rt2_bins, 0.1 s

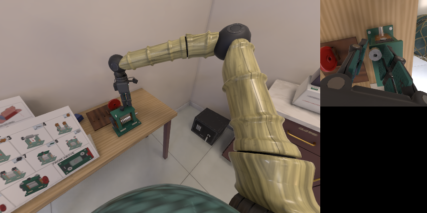R 696 63 949, -1 1 -100, -100 -2 1, 35. Camera 134 -19 1359, 74 -17 -65, -23 -97 0

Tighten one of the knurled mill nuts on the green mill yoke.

0 128 129 130 127 128 163 160
